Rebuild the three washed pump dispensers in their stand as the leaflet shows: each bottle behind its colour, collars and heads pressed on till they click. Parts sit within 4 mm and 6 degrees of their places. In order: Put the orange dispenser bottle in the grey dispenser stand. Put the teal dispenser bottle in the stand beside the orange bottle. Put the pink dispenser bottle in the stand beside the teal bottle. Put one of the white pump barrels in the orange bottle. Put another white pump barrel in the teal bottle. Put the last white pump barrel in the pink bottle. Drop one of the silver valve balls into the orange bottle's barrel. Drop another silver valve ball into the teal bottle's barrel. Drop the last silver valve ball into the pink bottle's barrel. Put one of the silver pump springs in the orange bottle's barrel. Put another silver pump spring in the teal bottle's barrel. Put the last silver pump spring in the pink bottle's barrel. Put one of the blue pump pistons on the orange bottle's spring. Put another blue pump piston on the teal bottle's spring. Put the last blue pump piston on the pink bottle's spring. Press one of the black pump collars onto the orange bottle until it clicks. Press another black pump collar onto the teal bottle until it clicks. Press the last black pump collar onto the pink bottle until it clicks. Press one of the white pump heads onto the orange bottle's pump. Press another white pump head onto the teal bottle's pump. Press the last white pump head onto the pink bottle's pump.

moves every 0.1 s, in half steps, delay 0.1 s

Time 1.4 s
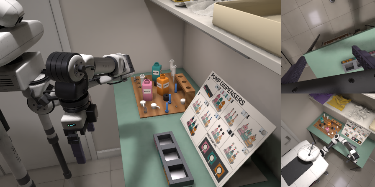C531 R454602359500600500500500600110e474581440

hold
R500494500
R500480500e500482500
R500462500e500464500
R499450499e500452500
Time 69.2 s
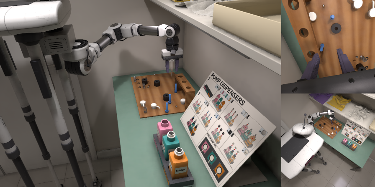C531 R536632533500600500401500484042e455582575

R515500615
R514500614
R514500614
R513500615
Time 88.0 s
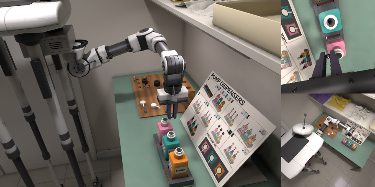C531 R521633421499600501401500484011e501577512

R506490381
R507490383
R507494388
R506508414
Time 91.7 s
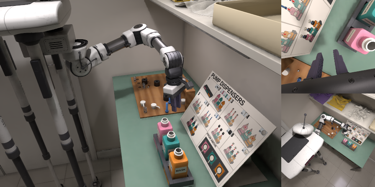C531 R530640450508599494439500421026e493576536

R514534611500464497500
R513538610500464497500
R513542610499464496500
R511548611499464496500
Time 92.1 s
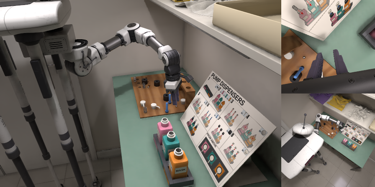C531 R533647472512599495461500408026e482578552

R513552610499464496500
R513554604499466496500
R512552578499474496500
R509546549500484497500
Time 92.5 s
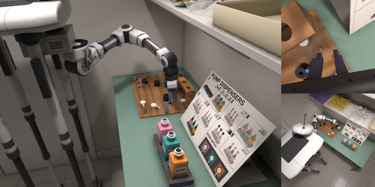C531 R536657494516599497485500401026e471582564

R506528522501492499500
hold
hold
hold
hold
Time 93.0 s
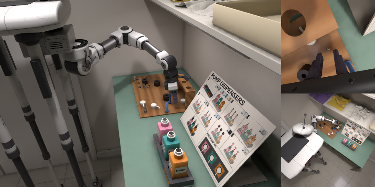C531 R537662498517599499490500400026e469585567

R503514500
R506528500
R506532500
R503524500
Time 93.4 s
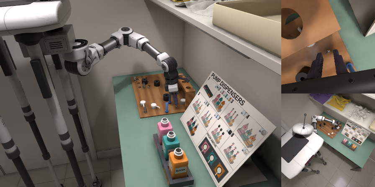C531 R538666498517599499490500400026e470586566

R503520500
R503520500
R504522499
R504520499
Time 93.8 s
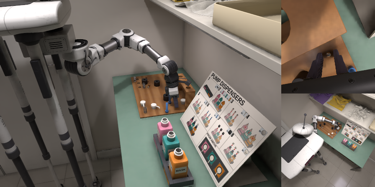C531 R538670498517599499490500400026e471589566

hold
R500504500
hold
R499500501500500500483
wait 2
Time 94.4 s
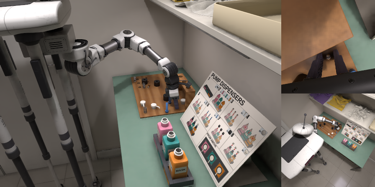C531 R539672498517599499490500400026e471591565

hold
hold
hold
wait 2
R496478496
